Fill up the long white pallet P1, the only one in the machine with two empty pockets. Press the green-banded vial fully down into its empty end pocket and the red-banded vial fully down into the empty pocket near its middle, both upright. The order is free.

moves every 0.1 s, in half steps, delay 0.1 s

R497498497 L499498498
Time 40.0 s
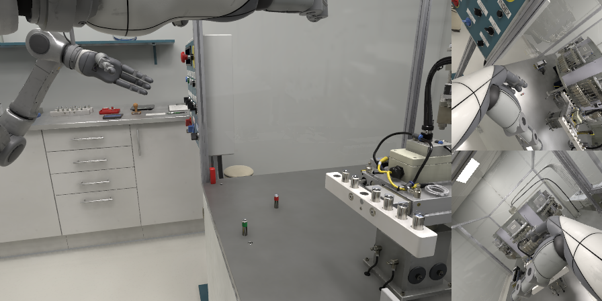C516 R503486326528512595596488473103t509490633i525612635m507613635r489613631e461499201 L439507456577529443453465419104t509510633i525388635m507387635r489387631e335553468

Li499500500m500502500
Li497500500m499521498r499511501
Li494500500m498547484r499545493
Li493500500m500559458r500563468
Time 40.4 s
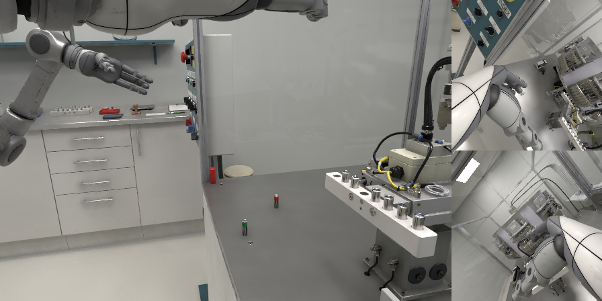C516 R503486325528512595596488473103t509490633i525612635m507613635r489613631e460499201 L439507456577529443453464419100t509510633i523387635m506400635r488394632e335553468

Lm501542454r501554443
L496498498i497500500m502518466r502525449
hold
R497500500 Lm500501493
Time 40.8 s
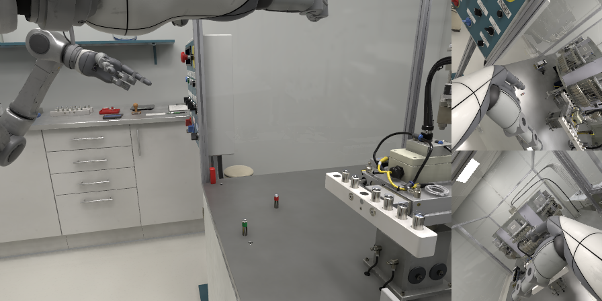C516 R503486325528512595596488473103t509490633i525612635m507613635r489613631e460499201 L439507456577529443453464419073t509510633i517388634m506453586r489457576e335553468

Lt501498501i500503501m500500495r500500498
R499498498 L507506497503502500500t501494501i500507501
L518520493507504502500t501491501i500510501
L535540490513508507500t502490500i500510500
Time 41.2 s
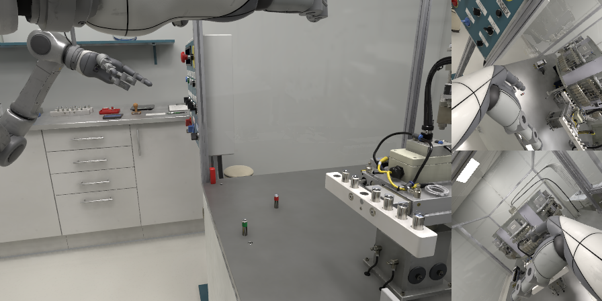C516 R503486326528512595596488473103t509490633i525612635m507613635r489613631e461499201 L440508456576530443453466419068t509507634i516394636m506453580r489456572e335553468

L554558487520512509500t501493500i500510500
L566566486523514510500i500510500
L567570485524514511500t501498499i500511500
L566572483524516511500t501495500i500511500
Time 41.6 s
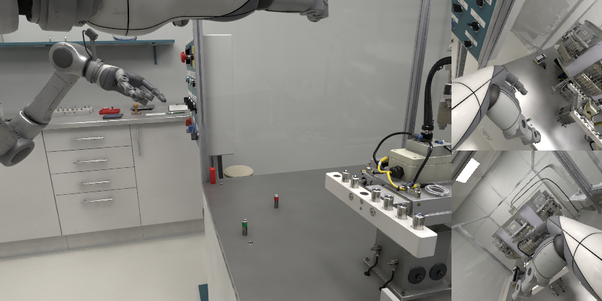C516 R504486326528512595596488473103t509490633i525612635m507613635r489613631e461499201 L452522453568543441447474419052t511498634i516407636m507453580r489456572e340553470

L566572483524516511500t502491500i500511500
L566570483524514511500t502490500i500511500
L566572483524514511500t502490500i500511500
L566572483524514511500t502490500i500505500
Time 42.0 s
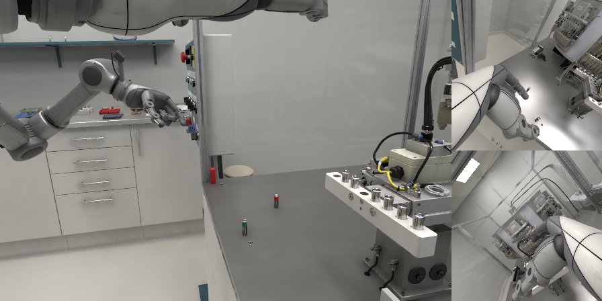C516 R503486326528512595596488473103t509490633i525612635m507613635r489613631e461499201 L466539450557559443439483422036t512489634i517420636m507453580r489456572e348551474

L566572483524514511500t502491500i500506500e565498517
L566572483524514511500t501492500e571502512
L567572482524514511500t501492500e574504510
L565572481526514510500t500501500i500502500e575508504
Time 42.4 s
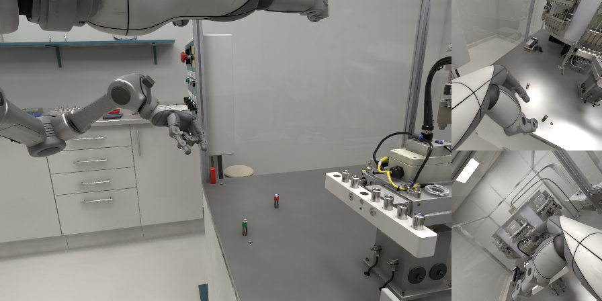C516 R504486326528512595596488473103t509490633i525612635m507613635r489613631e461499201 L481556446545573449432491427022t514478634i517427636m507453580r489456572e362550477

L565572481526514510500t500492498i501511497m500500499r500500498e576514498
L565574481523516510500t500499500i499501500m500500501r500500499e576516493
L562576481523516510500t501496500m500500501e575520488
L551574480520512509500t500498501m500500501r500500501e563526483
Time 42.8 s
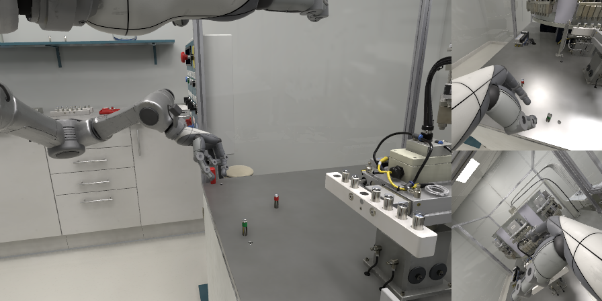C516 R503486326528512595596488473103t509490633i525612635m507613635r489613631e461499201 L495573443533585458424497435014t515473634i517432635m507453580r489456571e377553477

L536570481514506504500t500490498i501508497m500500498r500500499
L522554485507502502500t500498500i500499500m500500499r500500501
L508538491
L503518495m500500501
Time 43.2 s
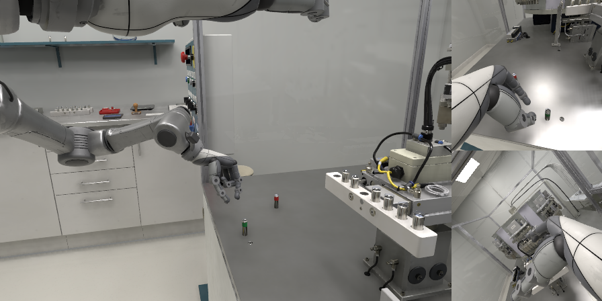C516 R503486325528512595596488473103t509490633i525612635m507613635r489613631e461499201 L502588440527589464421499439011t515469634i517430635m507453580r489456571e387559473

L500506497
hold
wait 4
L496496501
hold
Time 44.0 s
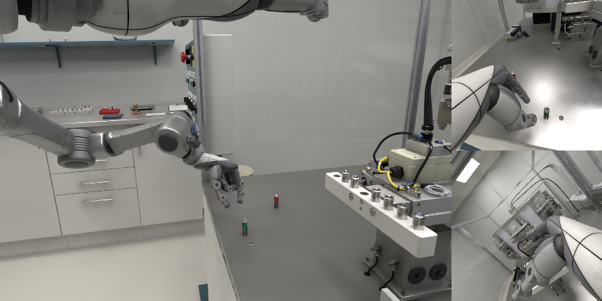C516 R503486325528512595596488473103t509490633i525612635m507613635r489613631e460499201 L502589439528589464421500438013t515470634i516429636m507453580r489456572e387559473

hold
L500500497
L508512488
L517526479
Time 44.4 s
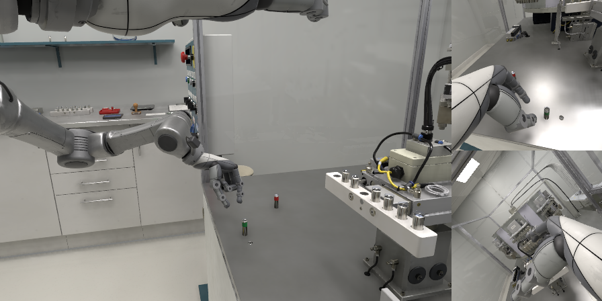C516 R503486326528512595596488473103t509490633i525612635m507613635r489613631e461499201 L502589439528589464421500438013t515470634i516429636m507453580r489456572e387559473

L523534474
L523536471e524532473
L517530476
L510518484
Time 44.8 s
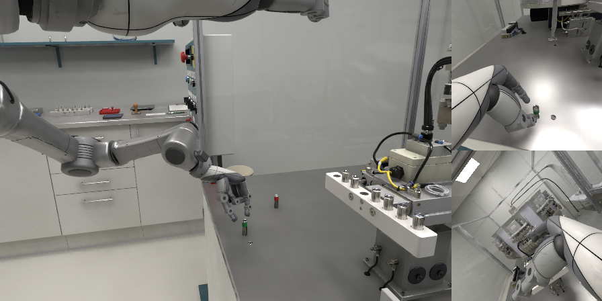C516 R504486325528512595596488473103t509490633i525612635m507613635r489613631e461499201 L507597434527589464421499438013t515470634i516429636m507453580r489456572e391564469

L505508491
L501504494
L500502497
L499500498
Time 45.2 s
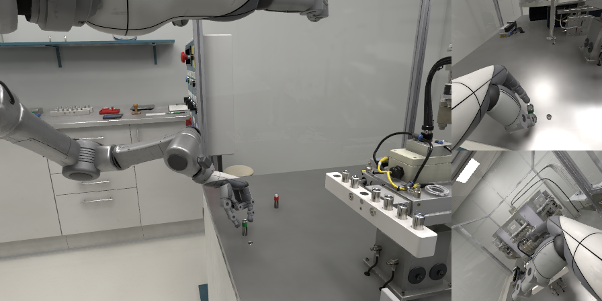C516 R503486325528512595596488473103t509490633i525612635m507613635r489613631e461499201 L509599432528589464421500438013t515470634i516429636m507453580r489456572e393567466

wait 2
Lt500498500i500502500
L499496498t501495500i500506500
hold
Lt501496500i501506500
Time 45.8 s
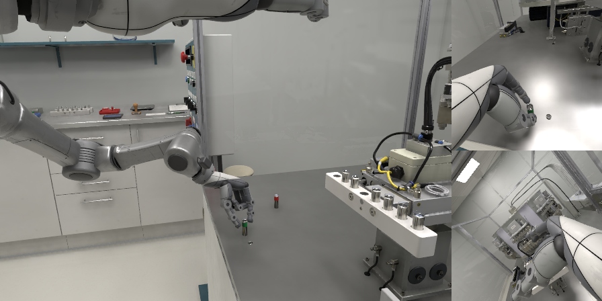C516 R503486325528512595596488473103t509490633i525612635m507613635r489613631e460499201 L509599432528589464421500438011t515469634i516431636m507453580r489456572e393567466

Lt501497500i501506500
Lt501497500i501506500
Lt500497501i500506500
Lt500497499i500505498r500500499
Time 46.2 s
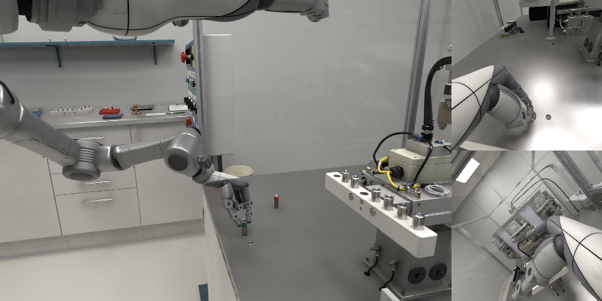C516 R503486325528512595596488473103t509490633i525612635m507613635r489613631e461499201 L509599432528589464421500438003t516465634i517437636m507453580r489456572e393567466

Lt501490497i502510496m500500497r500500497
L499498498t502483494i503515493
L499484498t502483494i503516494m500500496r500500497
L499466498t502482494i503517494m500500497r500500497
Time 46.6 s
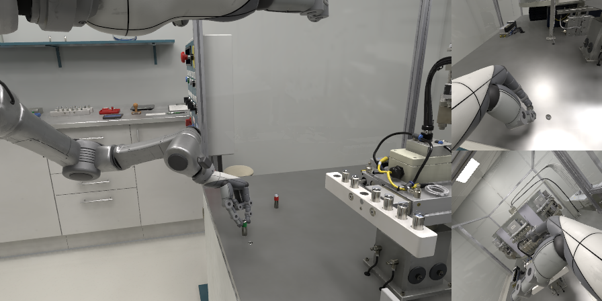C516 R504486325528512595596488473103t509490633i525612635m507613635r489613631e461499201 L509599432528589464421500438002t516464634i518439635m507453578r489456569e393567466

L500442500500502500500t501483494m500500497r500500497
L503422497500506500500t501484494m500500497r500500497e525472516
L518410491500512500500t501484495i501517493m500500497r500499497e541466513
L533406484500520500500t502484495m500500497r500499497e558458512
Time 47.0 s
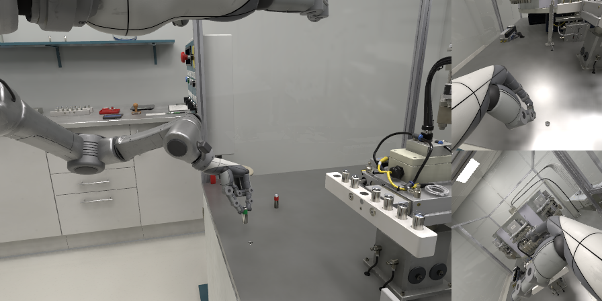C516 R503486325528512595596488473103t509490633i525612635m507613635r489613631e461499201 L509587432527589464420500440001t516463634i520439636m507453574r489456566e396562469

L548408477500524500500t502484495m500500497r500499497e573456505
L559416471500524500500t502483494m500500497r500499497e582460493
L566420467499524498500t502483494m500500497e587462484
L568424466499524498500t502483494m500499497r500499498e589462477
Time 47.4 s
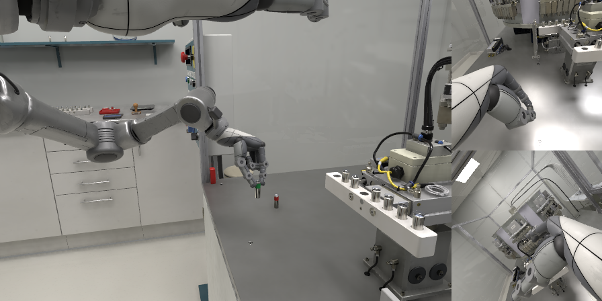C516 R504486326528512595596488473103t509490633i525612635m507613635r489613631e461499201 L519568427521589460412500453001t516463634i517440636m507453571r489455562e411553470

L571428464500524500500t502483494r500499499e591462470
L572430462502524499500t502483494e591460463
L570434462504522499500t502483494
L568436460511520501500t502483495
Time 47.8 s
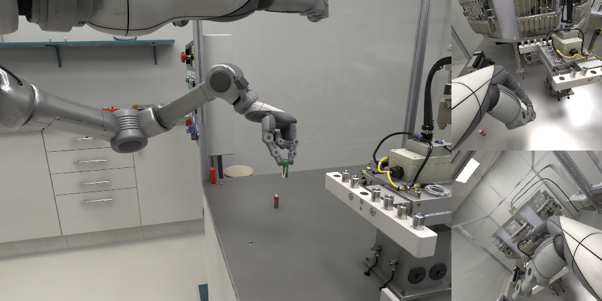C516 R504486325528512595596488473103t509490633i525612635m507613635r489613631e461499201 L535553419513589457404499471002t516463634i517440636m507451568r489454560e431544464

L565440453521514504500t502483495
L559444445529506505500t502483494
L547460437531500503500t502483494
L533478435528498503500t502483494e559454442
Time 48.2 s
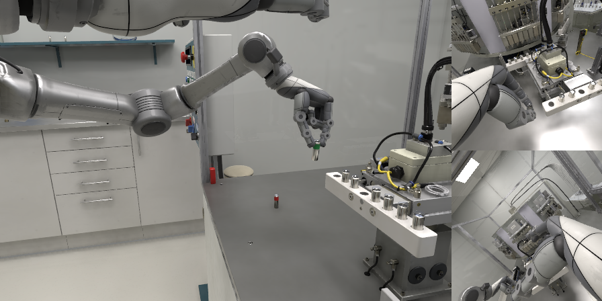C516 R504486325528512595596488473103t509490633i525612635m507613635r489613631e461499201 L549541410505595469402499482002t516463634i517440636m507451568r489454560e450529454

L517492451520498502500t502483494e540474455
L506498469511500501500t502483494e525486470
L500500490506500501500t502483494e509500485
Lt502483494e505504491
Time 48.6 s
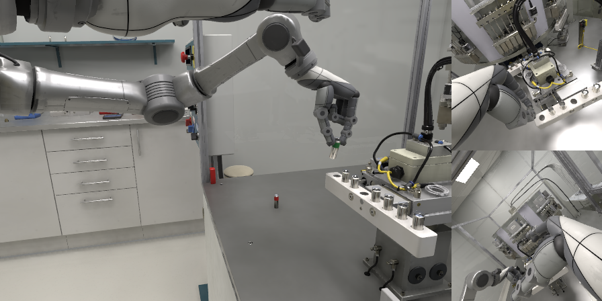C516 R504486325528512595596488473103t509490633i525612635m507613635r489613631e460499201 L554538399503599484402499481002t516463634i517440636m507451568r489454560e459522445

Lt502483494
L497498500t502483494
L499500498t502483494
L501506494502500499500t502483494
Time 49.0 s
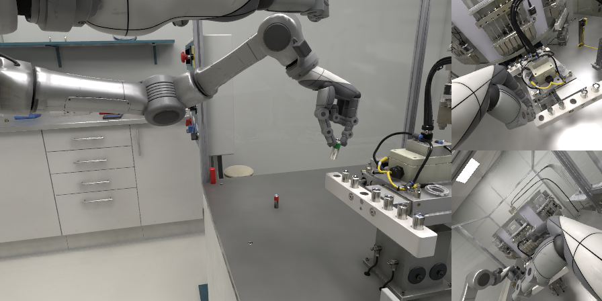C516 R504486325528512595596488473103t509490633i525612635m507613635r489613631e460499201 L554538399503599485402500481002t516463634i517440636m507451568r489454560e459522444

L502516490t502483494
L501522489t502483494
L500526490t502483494
L499522493t502483494
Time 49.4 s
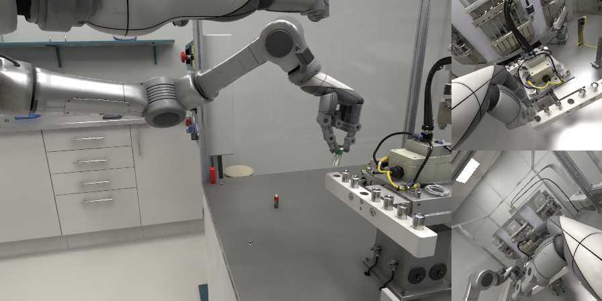C516 R504486325528512595596488473103t509490633i525612635m507613635r489613631e460499201 L555542397503599485402500481002t516463634i517440636m507451568r489454560e460523443

L497518497t502483494
L497514500t502483494
L497510500t502483494
L497504497t502483494
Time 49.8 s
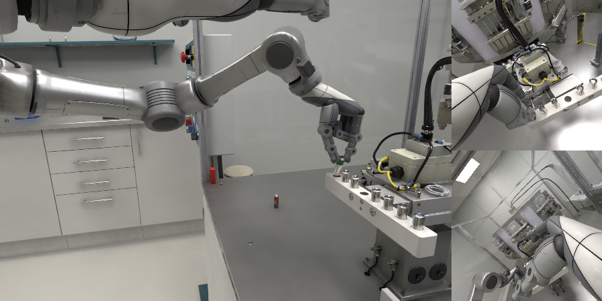C516 R504486325528512595596488473103t509490633i525612635m507613635r489613631e460499201 L555546396503599485402500481002t516463634i517440636m507451568r489454560e459526443

L497500497499500498500t502483495
L497498500495500497500t502483495
L497498505487500497500t502483494
L496500511479500496500t502483494
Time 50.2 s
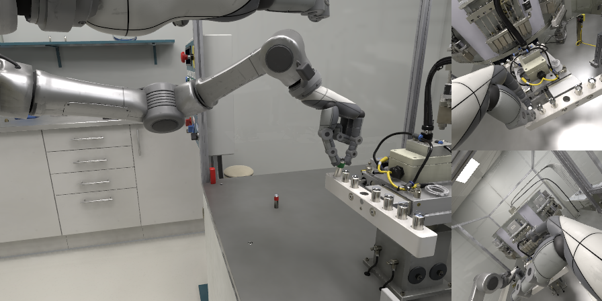C516 R504486325528512595596488473103t509490633i525612635m507613635r489613631e460499201 L556547395504599484402501481002t516463634i517440636m507451568r489454560e459527443

L495502517472500494500t502483494
L494504518469500494500t502483494
L494506518475500494500t501483494
L496504511485498497500t501483494
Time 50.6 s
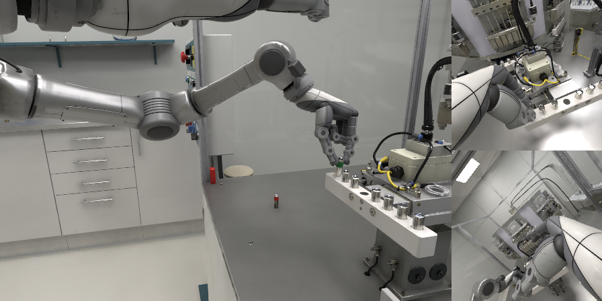C516 R504486325528512595596488473103t509490633i525612635m507613635r489613631e460499201 L555547397507594466402501481002t516463634i517440636m507451568r489454560e454533447

Lt501483494
Lt501483494
Lt501483494
L496498501t501483494
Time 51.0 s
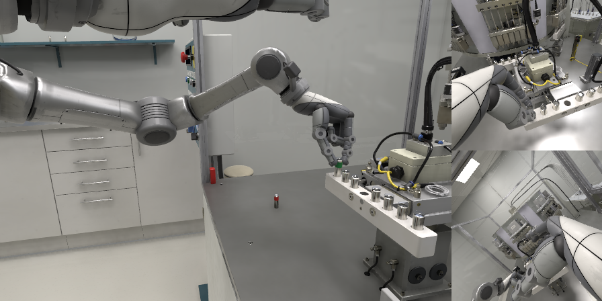C516 R504486325528512595596488473103t509490633i525612635m507613635r489613631e460499201 L555548398509591460402501480002t516463634i517440636m507451568r489454560e452536448

L495504504496500498500t501483494
L497510505493500498500t501483494
L497512505493502498500t501483494
L497512503t501483494
